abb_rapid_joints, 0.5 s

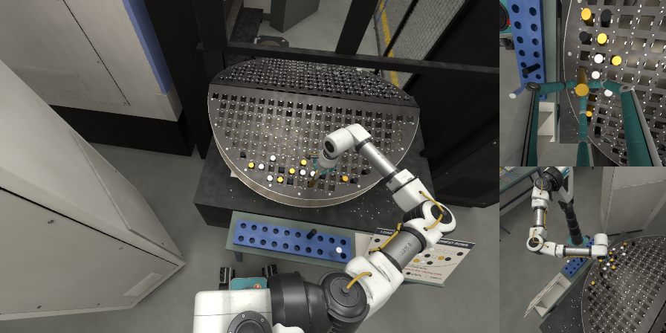R joints 67 62 -72 91 -104 85 -117, 540 -347 359, 8 -2 -100, 81 -57 8, 20, tips 0 -19 198, 13 9 199, -12 8 198. Torso joints 500. Base. Camera 44 -15 1363, 48 -1 -88, -4 -100 -1
MoveAbsJ [67.1,62.3,-71.6,91.2,-104.1,84.6,-117.2], vmax, fine, tool0;
g_MoveTo 20.2;
Set_thumb [0.0,-18.9,197.7];
Set_index [12.9,9.1,198.6];
Set_middle [-12.3,8.3,198.3];
Set_torso [500.0];
Set_base [0.0,0.0,0.0];

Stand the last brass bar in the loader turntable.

MoveAbsJ [66.5,61.6,-71.7,89.4,-104.3,83.3,-118.3], vmax, fine, tool0;
g_MoveTo 58.9;
Set_thumb [0.0,22.0,178.9];
Set_index [-35.1,-24.8,165.5];
Set_middle [35.7,-22.7,166.3];
Set_base [-0.1,0.1,0.0];
